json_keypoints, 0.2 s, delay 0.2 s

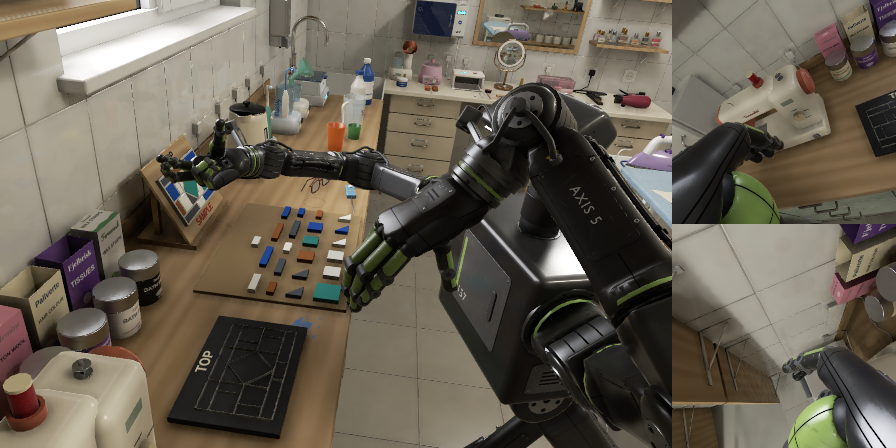R 562 -247 394, 25 66 71, 82 25 -52, 96, tips 15 -12 123, 24 105 124, 6 106 125, -10 40 66, -22 39 60. L 315 183 384, 0 0 -100, -100 0 0, 96, tips 15 12 123, 21 -106 124, 4 -106 125, -13 -107 122, -28 -104 102. Base. Camera 507 635 725, -21 -85 -48, -98 19 7
{"right": {"points": [531.8, -325.6, 308.7, 514.4, -260.9, 423.9, 609.4, -232.4, 363.8], "thumb": [15.1, -12.3, 123.0], "index": [24.0, 105.4, 124.3], "middle": [6.2, 106.3, 125.3], "ring": [-9.9, 40.0, 65.9], "little": [-21.7, 39.1, 59.8]}, "left": {"points": [315.3, 182.9, 504.1, 257.0, 183.0, 384.2, 373.0, 183.0, 383.9], "thumb": [15.1, 12.0, 123.1], "index": [21.1, -105.7, 124.2], "middle": [4.0, -106.2, 125.3], "ring": [-12.5, -106.9, 121.5], "little": [-28.1, -104.4, 102.2]}, "base": [0.0, 0.0, 0.000]}

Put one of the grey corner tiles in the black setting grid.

{"right": {"points": [497.9, -292.1, 295.2, 554.2, -324.1, 411.6, 597.8, -230.7, 358.5], "thumb": [14.9, -12.0, 123.1], "index": [23.6, 105.5, 124.3], "middle": [5.5, 106.3, 125.3], "ring": [-10.0, 40.0, 65.7], "little": [-21.5, 39.1, 59.7]}, "left": {"points": [315.0, 183.2, 504.0, 256.7, 183.4, 384.2, 372.7, 183.4, 383.9]}, "base": [0.0, 0.1, 0.000]}
